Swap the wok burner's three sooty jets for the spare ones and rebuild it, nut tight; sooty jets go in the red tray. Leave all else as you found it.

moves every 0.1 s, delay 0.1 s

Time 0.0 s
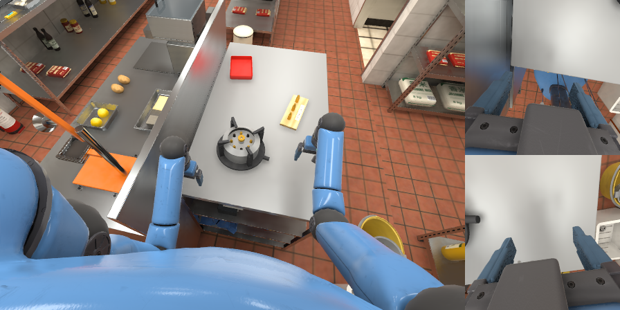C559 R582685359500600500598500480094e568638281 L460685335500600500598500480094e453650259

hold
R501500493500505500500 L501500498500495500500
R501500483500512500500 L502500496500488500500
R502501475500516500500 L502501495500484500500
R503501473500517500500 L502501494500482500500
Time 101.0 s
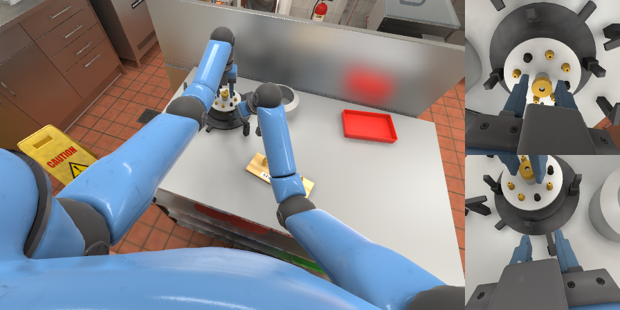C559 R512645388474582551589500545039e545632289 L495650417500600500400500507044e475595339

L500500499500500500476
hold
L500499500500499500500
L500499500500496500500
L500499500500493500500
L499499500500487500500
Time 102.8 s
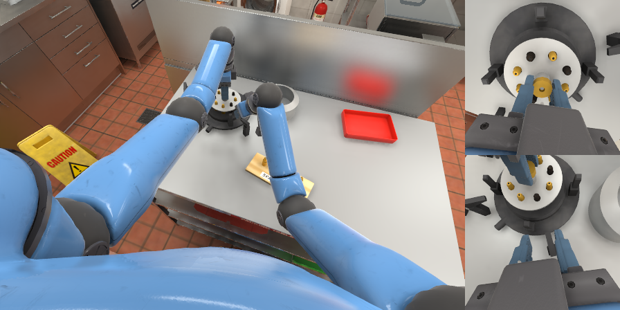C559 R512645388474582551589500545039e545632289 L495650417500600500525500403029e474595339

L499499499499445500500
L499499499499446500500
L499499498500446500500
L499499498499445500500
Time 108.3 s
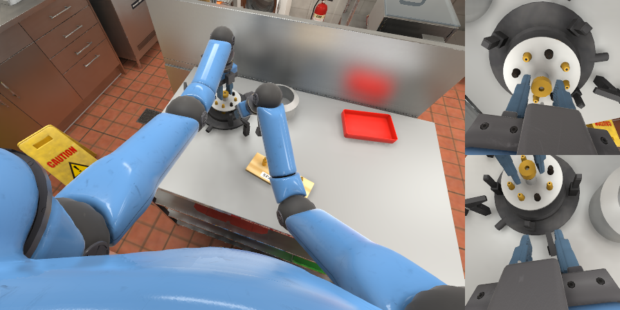C559 R512645388474582551589500545039e545632289 L495650417500600500412500452039e475595340

L500500500500549500500
L500499500500529499500
L500500499500510499500
hold
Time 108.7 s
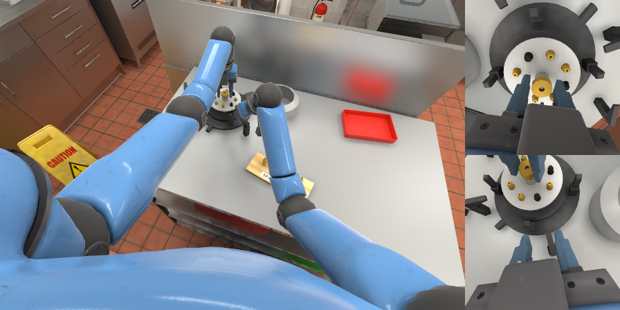C559 R512645388474582551589500545039e545632289 L495650417500600500400500507039e474595340

hold
L500499500500499500481
L500499500500498500500
L500499500500495500500
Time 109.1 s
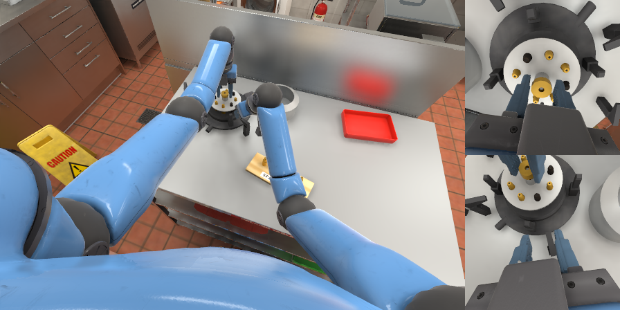C559 R512645388474582551589500545039e545632289 L495650417500600500400500506039e474595340

L500500500500489500500
L500500500500472501500
L500499500500454501500
L499499500500447500500
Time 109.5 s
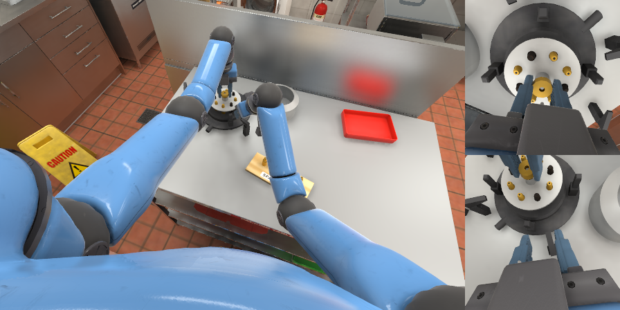C559 R512645388474582551589500545039e545632289 L495650417500600500403500475031e475595340

L499499500500446500500
L499499500500445500500
L499499500500445500500
L499499499500446501500
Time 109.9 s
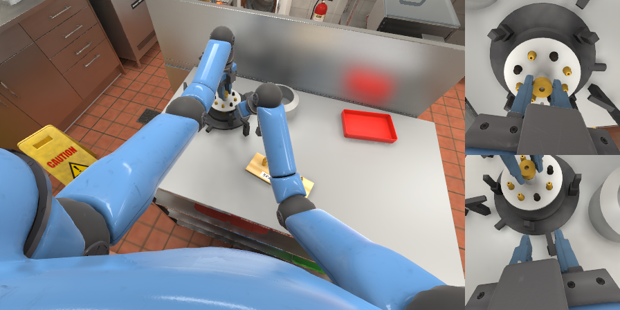C559 R512645388474582551589500545039e545632289 L495650417500600500454500411031e474595339

L499499499500446501500
L499499499500445500500
L499499499500445500500
L499499499500445500500
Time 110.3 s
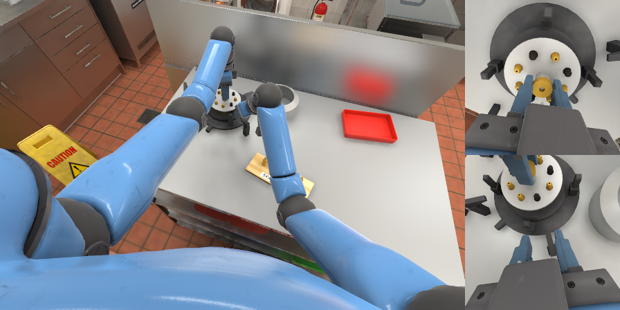C559 R512645388474582551589500545039e545632289 L495650417500600500534500406031e474595339

L499499499500446500500
L499499498499446500500
L499499498499445500500
L499499498500445500500
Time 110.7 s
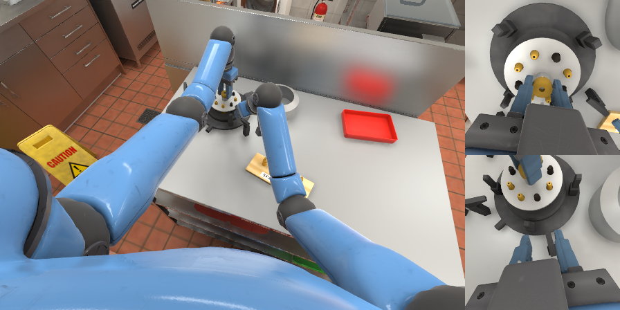C559 R512645388474582551589500545039e545632289 L495650417500600500593500462031e474595339

L499499498500446500500
L499499498499446500500
L500499498499445500500
L500499498500445500500
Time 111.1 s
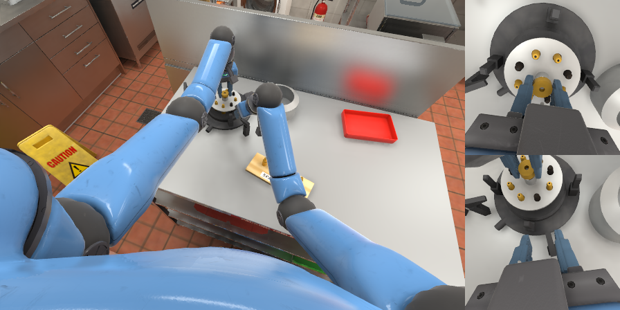C559 R512645388474582551589500545039e545632289 L495650417500600500590500543031e475595339

L500499498500445500500
L500499498500446500500
L500499498500446500500
L500499499500445500500
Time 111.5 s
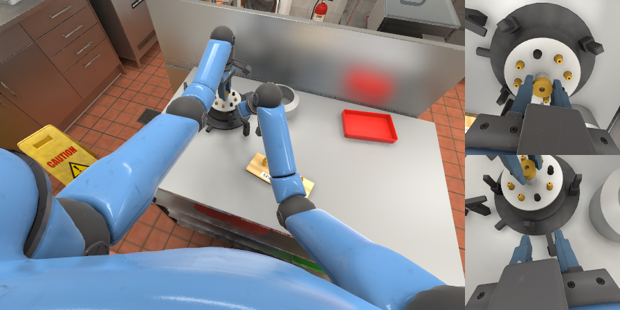C559 R512645388474582551589500545039e545632289 L495650417500600500529500596031e475595339

L500499499500445500500
L500499499500446500500
L500499499500446500500
L500499499500445500500
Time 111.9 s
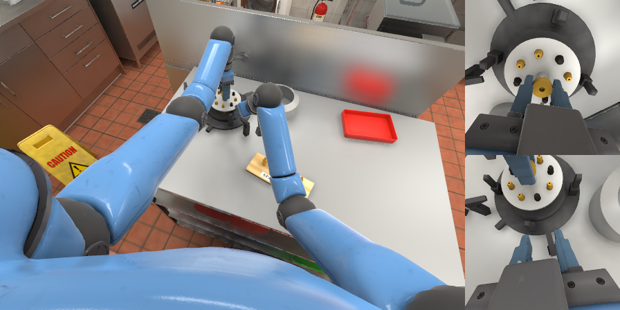C559 R512645388474582551589500545039e545632289 L495650417500600500448500586031e475595339

L500499499500449500500
L500499500500469500500
L500499500500489500500
hold
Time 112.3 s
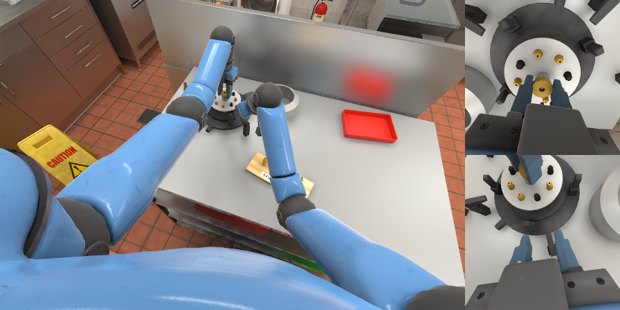C559 R512645388474582551589500545039e545632289 L495650417500600500409500542031e475595340

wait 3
L500499500500501500510
L500499500500502500508
L500499500500505500500
L500499500500511500500
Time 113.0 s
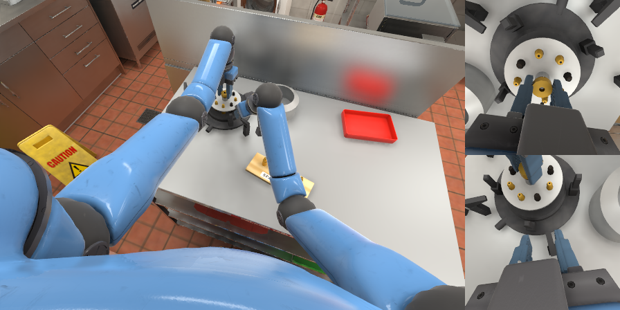C559 R512645388474582551589500545039e545632289 L495650417500600500410500544033e475595340

L500500499500528500500
L500500499500545500500
L500500499500553500500
L500500500500554500500
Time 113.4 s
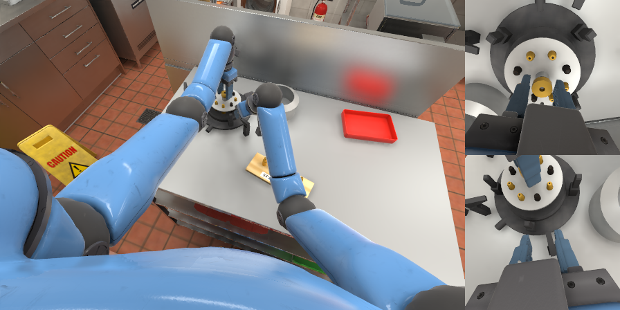C559 R512645388474582551589500545039e545632289 L495650417500600500443500582039e475595339

L500500500500554500500
L500499500500554500500
L500499499500555500500
L500500499500555500500
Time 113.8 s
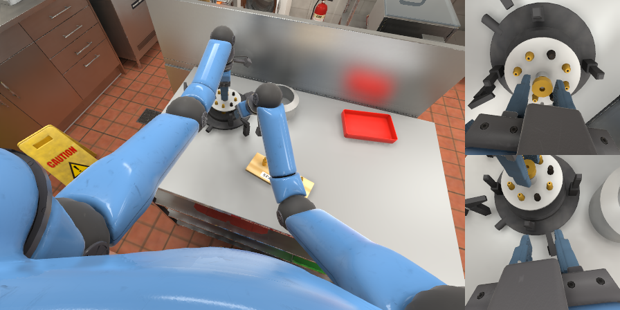C559 R512645388474582551589500545039e545632289 L495650417500600500522500598039e475595339

L500500500500554500500
L500499500500554500500
L500499500500555500500
L500500499499555500500
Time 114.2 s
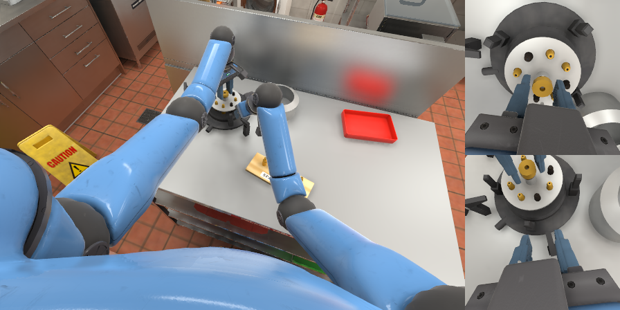C559 R512645388474582551589500545039e545632289 L495649417500600500587500549039e475595339

L500500499500554500500
L500499500500554500500
L500500500500555500500
L500499500500555500500
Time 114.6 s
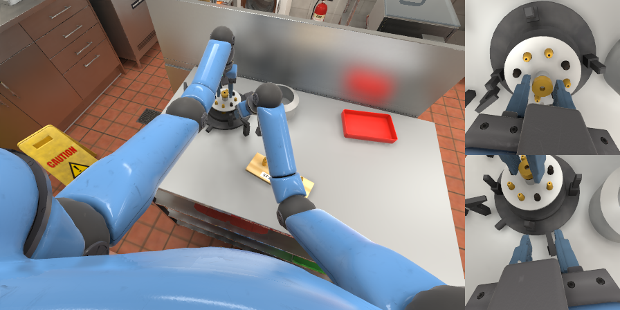C559 R512645388474582551589500545039e545632289 L495649417500600500595500469039e475595340

L500500499500554500500
L500499499500554500500
L500500500500555500500
L500500500500555500500
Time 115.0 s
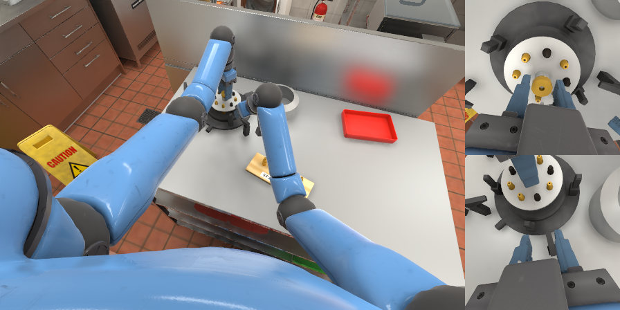C559 R512645388474582551589500545039e545632289 L495650417500600500540500408039e475595340

L500499500500554500500
L500499500500554500500
L500500500500555500500
L500500499500555500500
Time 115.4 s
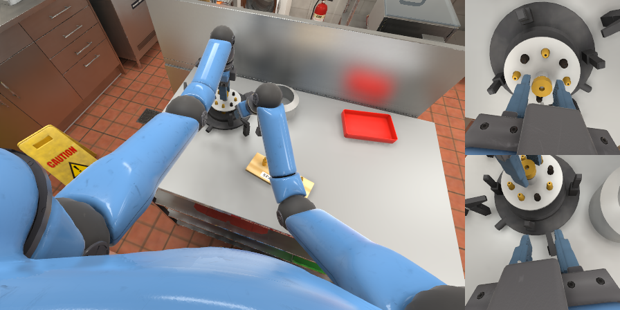C559 R512645388474582551589500545039e545632289 L495650417500600500459500409039e475594340

L500499499500554500500
L500499500500554500500
L500500500500554499500
L500500500500551499500
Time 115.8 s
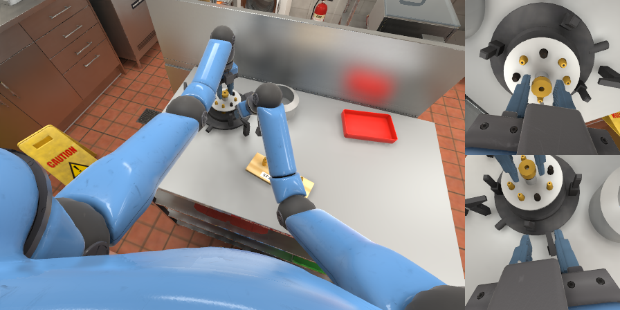C559 R512645388474582551589500545039e545632289 L495649417500600500405500469039e475594340

L499500500500531500500
L500499500500511500500
hold
hold
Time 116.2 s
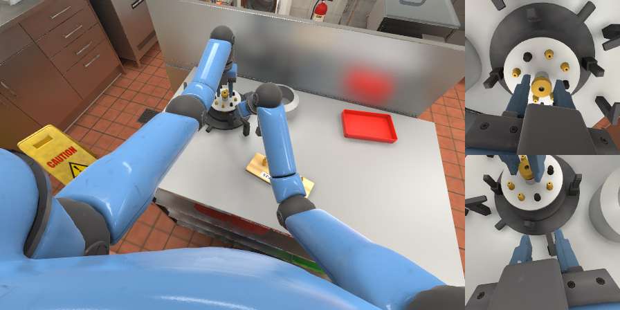C559 R512645388474582551589500545039e545632289 L495650417500600499400500507039e475594340

L500500499500499500481
L500500499500498500500
L500500499500495500500
L500499500501489500500
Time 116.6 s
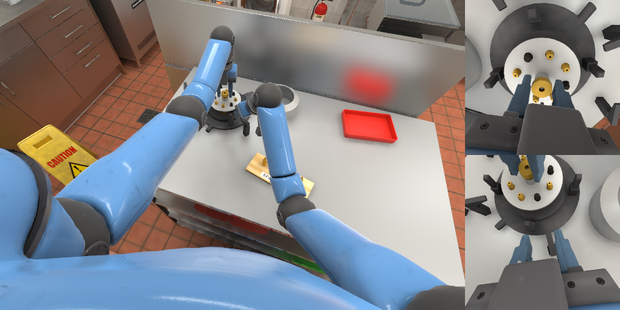C559 R512645388474582551589500545039e545632289 L495650417500600500400500503029e475595340

L500499500500472500500
L500499500500455500500
L499499500500447500500
L499499500500445500500
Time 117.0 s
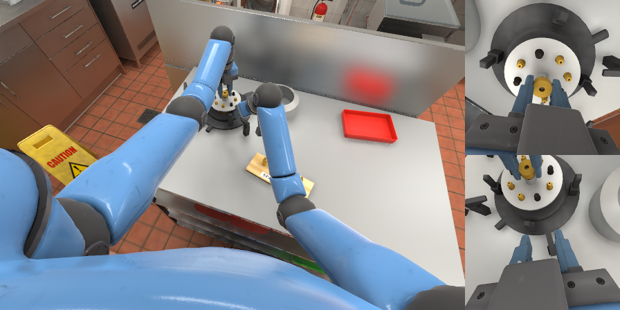C559 R512645388474582551589500545039e545632289 L495650417500600500416500447029e474595340

L499499500500445501500
L499499500500445501500
L499499499500446500500
L499499499500446500500
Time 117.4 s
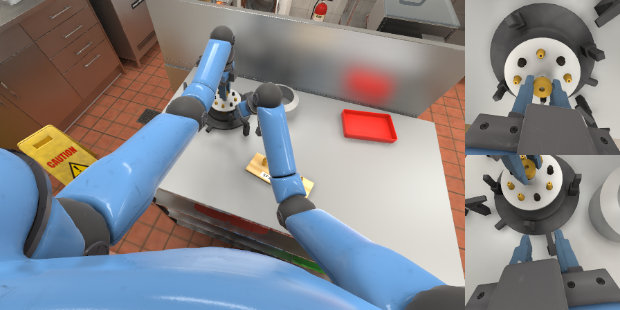C559 R512645388474582551589500545039e545632289 L495650417501600500483500401029e474595339

L499499499500445501500
L499499499499445501500
L499499499499446500500
L499499499500446500500
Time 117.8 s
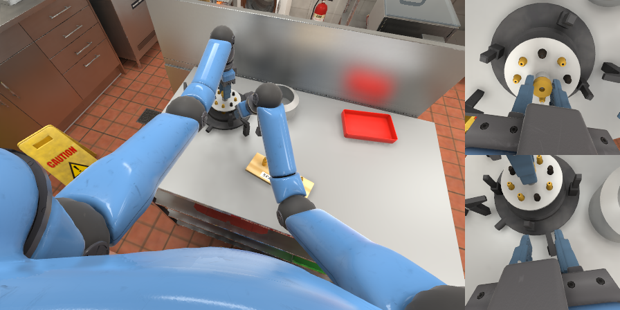C559 R512645388474582551589500545039e545632289 L495649417500600500561500421029e474595339

L499499498499445500500
L499499498499445500500
L499499498500446500500
L499499498499446500500
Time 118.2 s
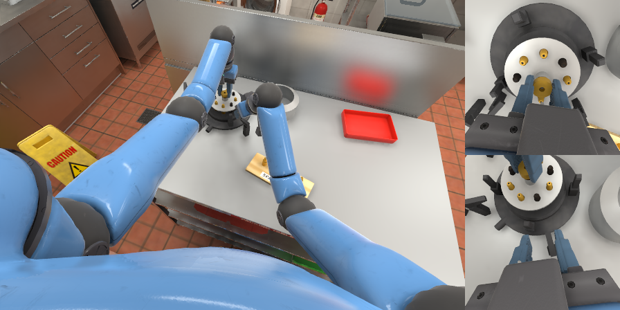C559 R512645388474582551589500545039e545632289 L495649417500600501600500493029e474595339

L499499498499445500500
L500499498500445500500
L500499498500446500500
L500499498499446500500
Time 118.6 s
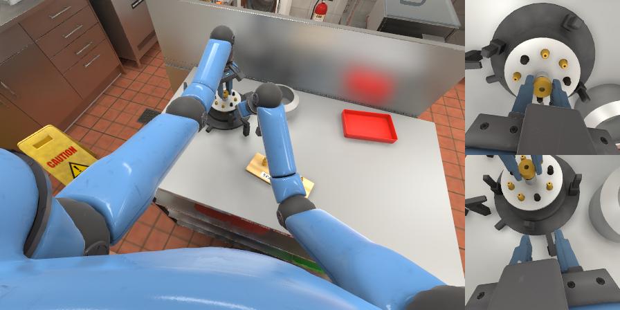C559 R512645388474582551589500545039e545632289 L495649417500600500572500569029e475595339

L500499498500446500500
L500499498500446500500
L500499499499445500500
L500499499500445500500
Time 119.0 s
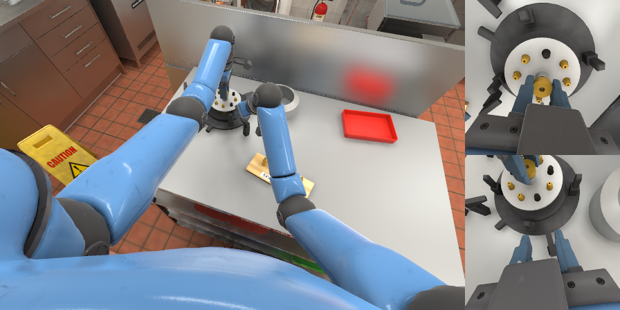C559 R512645388474582551589500545039e545632289 L495649417500600500497500600029e475595339

L500499499500446500500
L500499499500446500500
L500499499500445500500
L500499499500449500500
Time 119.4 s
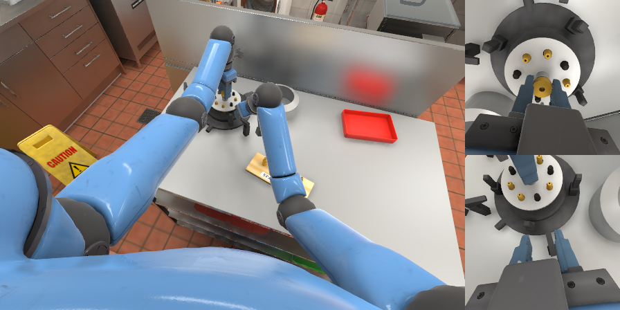C559 R512645388474582551589500545039e545632289 L495649417500600500424500565029e475595339

L500499500500469500500
L500499500500489500500
hold
hold
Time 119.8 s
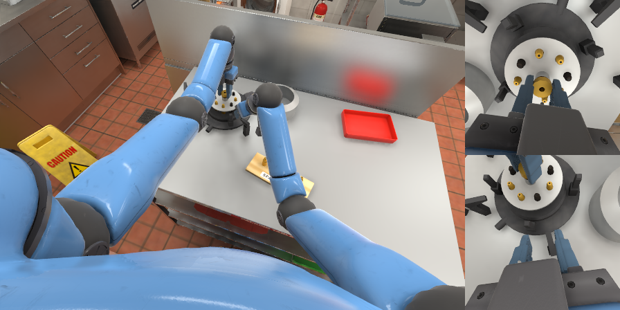C559 R512645388474582551589500545039e545632289 L495649417500600500409500542029e475595339

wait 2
L500499500500501500510
L500499500500502500500
L500499500500504500500
L500499500500511500500
L500499500500528500500
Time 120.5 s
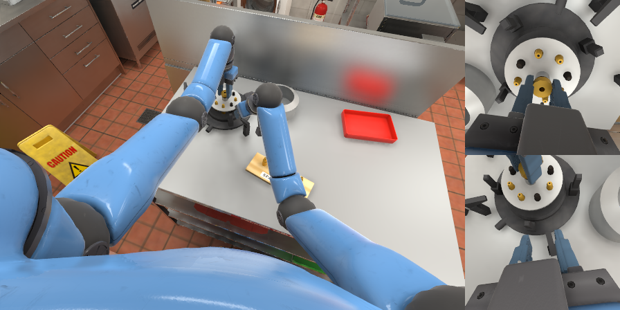C559 R512645388474582551589500545039e545632289 L495649417500600500412500547036e475595340

L500500499500545500500
L500500499500553500500
L500500499500555500500
L500500500500555500500
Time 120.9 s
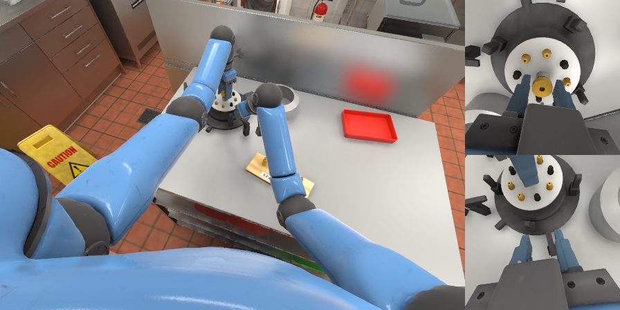C559 R512645388474582551589500545039e545632289 L495649417500600500461500592039e475595339

L500500500500555500500
L500499500500554500500
L500499499500554500500
L500499499500554500500
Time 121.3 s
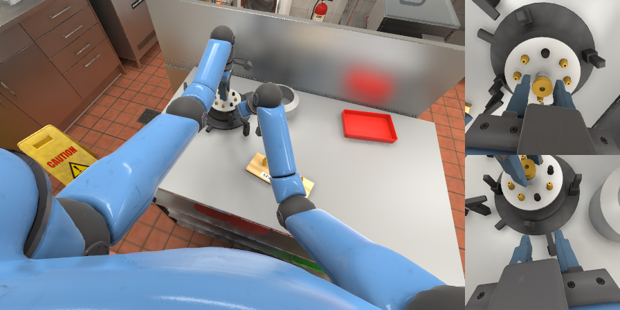C559 R512645388474582551589500545039e545632289 L495649417500600500542500591039e475595339

L500500500500554500500
L500500500500555500500
L500499500500555500500
L500499499500554500500
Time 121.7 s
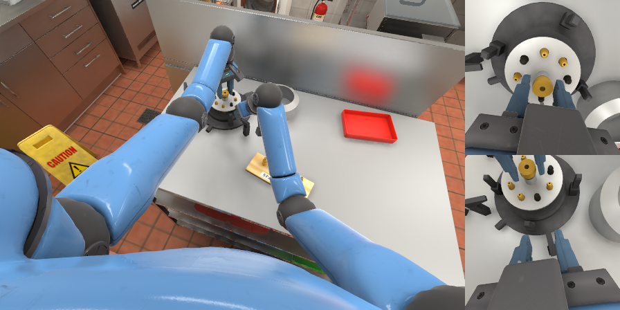C559 R512645388474582551589500545039e545632289 L495649417500600500596500530039e475595339

L500500499500554500500
L500500500500554500500
L500499500500555500500
L500499500500555500500
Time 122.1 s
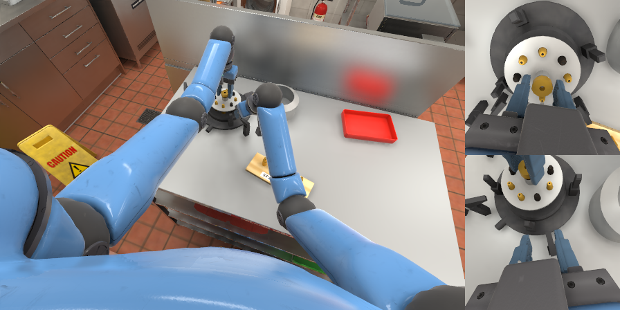C559 R512645388474582551589500545039e545632289 L495649417500600500586500450039e474595339

L500500500500554500500
L500500500500554500500
L500500499500554500500
L500499499500555500500
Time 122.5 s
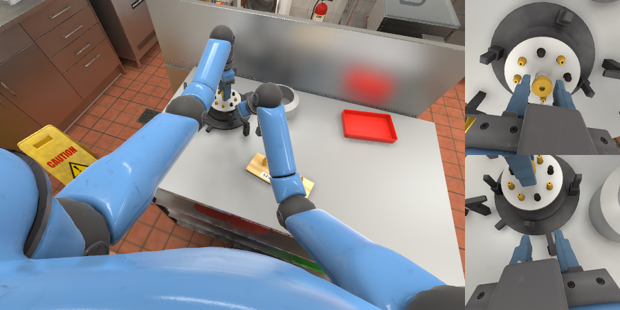C559 R512645388474582551589500545039e545632289 L495649417500600500521500402039e475595340

L500500499500555500500
L500500500501554500500
L500500500501554500500
L500499500500555500500
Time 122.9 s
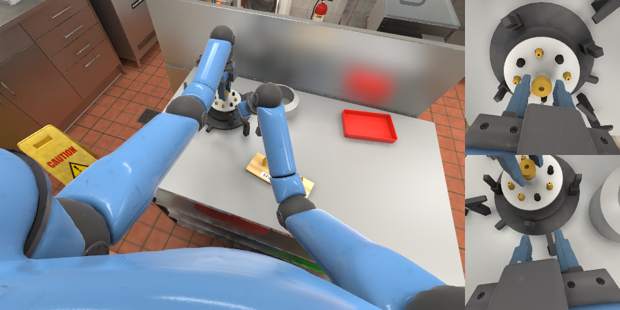C559 R512645388474582551589500545039e545632289 L495649417500600500441500419039e475595339

L500499500500554500500
L500499500500554500500
L500500499500551500500
L500500499500532500500
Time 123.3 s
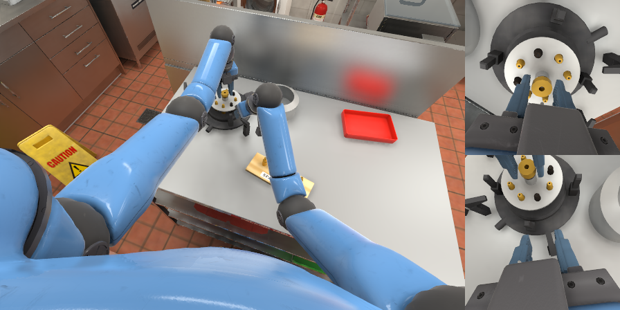C559 R512645388474582551589500545039e545632289 L495649417500600500401500488039e475595340

hold
L500499500
hold
L500499500500500500481
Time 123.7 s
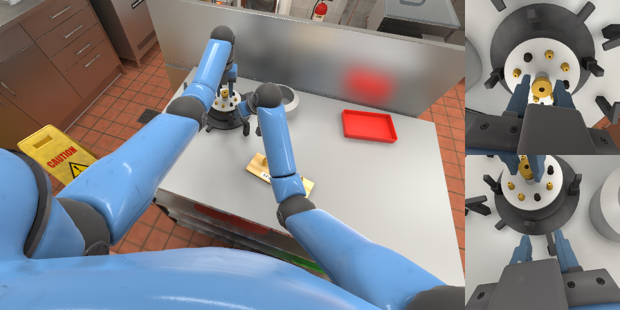C559 R512645388474582551589500545039e545632289 L495649417500600500400500507039e475595340

hold
L500500500500498500500
L500500500500495500500
L500499499500489500500
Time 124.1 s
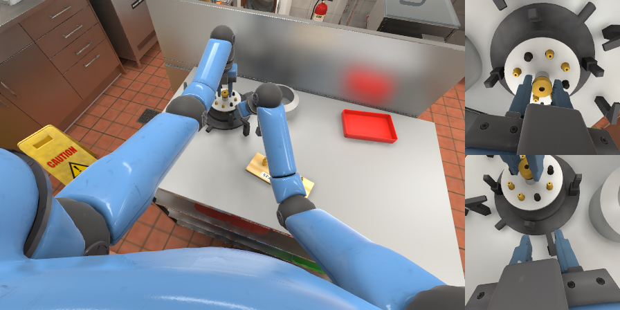C559 R512645388474582551589500545039e545632289 L495649417500600500400500503031e475594340

L500499499500472500500
L500499499500455500500
L499499500500447500500
L499499500500445500500
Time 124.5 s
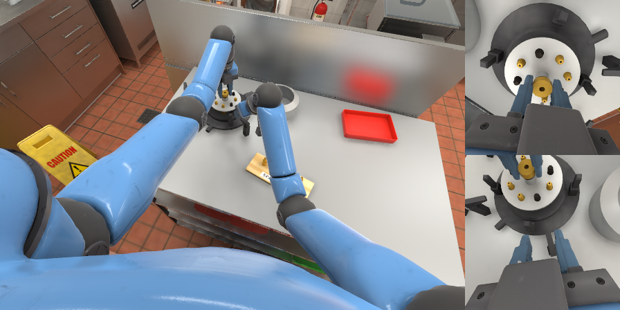C559 R512645388474582551589500545039e545632289 L495649417500600500415500447031e475595340

L499499499500445500500
L499499499500446500500
L499499499500446500500
L499499499500445501500
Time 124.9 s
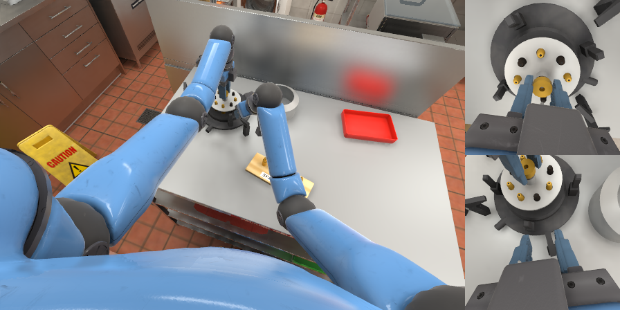C559 R512645388474582551589500545039e545632289 L495649416500600500482500402031e474595339

L499499499500445501500
L499499499500446500500
L499499499500446500500
L499499499500445500500
